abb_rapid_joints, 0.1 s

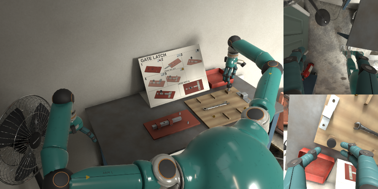R joints 117 93 -88 61 104 -96 -111, 521 -570 111, -2 -1 -100, -26 97 0, 50, tips 0 -34 145, 12 33 147, -12 33 146. L joints 149 109 -96 106 -68 109 -60, 399 423 207, 0 0 -100, 0 -100 0, 126, tips 0 75 145, 12 -74 147, -12 -74 147. Torso joints 385. Base. Camera -406 544 942, 73 -40 -55, -51 -86 -7
T_ROB_R: MoveAbsJ [117.5,92.9,-88.3,61.1,103.7,-96.3,-111.0], vmax, fine, tool0;
T_ROB_R: g_MoveTo 49.8;
T_ROB_R: Set_thumb [0.0,-34.0,145.5];
T_ROB_R: Set_index [11.5,32.8,146.8];
T_ROB_R: Set_middle [-11.5,32.9,146.3];
T_ROB_L: MoveAbsJ [148.6,108.6,-96.2,105.9,-67.8,109.3,-60.4], vmax, fine, tool0;
T_ROB_L: g_MoveTo 126.1;
T_ROB_L: Set_thumb [0.0,75.1,145.4];
T_ROB_L: Set_index [11.5,-74.0,146.6];
T_ROB_L: Set_middle [-11.5,-74.0,146.6];
Set_torso [384.9];
Set_base [0.0,0.0,0.0];

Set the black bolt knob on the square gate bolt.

T_ROB_R: MoveAbsJ [114.9,93.7,-88.4,63.3,104.4,-93.6,-110.2], vmax, fine, tool0;
T_ROB_R: g_MoveTo 50.2;
T_ROB_R: Set_thumb [0.0,-34.1,145.4];
T_ROB_R: Set_index [11.5,33.2,146.0];
T_ROB_R: Set_middle [-11.5,34.0,146.2];
